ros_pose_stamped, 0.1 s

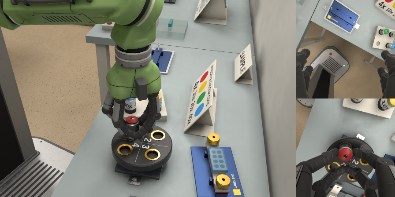R 587 -83 76, 0 0 -100, 66 75 0, 20, tips 19 -18 145, 18 18 146, -18 4 146, -18 -5 145. L 326 199 222, 21 0 -98, 69 -71 15, 126, tips 18 74 147, 18 -74 147, -18 -74 147, -18 74 147. Camera 827 -467 481, -39 70 -60, 87 49 2
right_pose: {position: {x: 0.5866, y: -0.0825, z: 0.0755}, orientation: {x: 0.355, y: 0.935, z: 0.001, w: 0.002}}
right_gripper: {position: 0.0197}
right_thumb: {thumb_x: 0.0188, thumb_y: -0.0175, thumb_z: 0.1453}
right_index: {index_x: 0.0184, index_y: 0.0182, index_z: 0.1460}
right_middle: {middle_x: -0.0184, middle_y: 0.0035, middle_z: 0.1461}
right_ring: {ring_x: -0.0184, ring_y: -0.0054, ring_z: 0.1454}
left_pose: {position: {x: 0.3263, y: 0.1991, z: 0.2219}, orientation: {x: 0.919, y: 0.378, z: 0.100, w: 0.041}}
left_gripper: {position: 0.1261}
left_thumb: {thumb_x: 0.0184, thumb_y: 0.0740, thumb_z: 0.1466}
left_index: {index_x: 0.0184, index_y: -0.0741, index_z: 0.1465}
left_middle: {middle_x: -0.0184, middle_y: -0.0741, middle_z: 0.1465}
left_ring: {ring_x: -0.0184, ring_y: 0.0741, ring_z: 0.1465}

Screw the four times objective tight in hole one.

right_pose: {position: {x: 0.5805, y: -0.0867, z: 0.0768}, orientation: {x: 0.546, y: 0.838, z: 0.000, w: 0.001}}
right_gripper: {position: 0.0051}
right_thumb: {thumb_x: 0.0187, thumb_y: 0.0139, thumb_z: 0.1276}
right_index: {index_x: 0.0184, index_y: -0.0268, index_z: 0.1157}
right_middle: {middle_x: -0.0184, middle_y: -0.0391, middle_z: 0.1092}
right_ring: {ring_x: -0.0184, ring_y: 0.0353, ring_z: 0.1119}
left_pose: {position: {x: 0.3259, y: 0.1989, z: 0.2221}, orientation: {x: 0.919, y: 0.378, z: 0.101, w: 0.041}}
